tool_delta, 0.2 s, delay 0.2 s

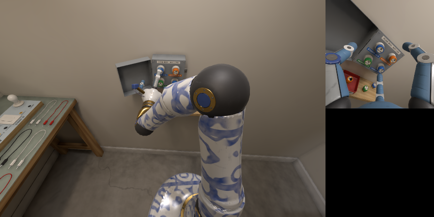R -34 396 550, 13 -8 99, 96 -22 -14, 115, tips 0 -65 147, 57 33 147, -57 33 147. Base. Camera 677, 0 73 68, 100 0 0

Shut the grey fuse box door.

R516444484486500436501t500500500i501501500m499501500 B500500500
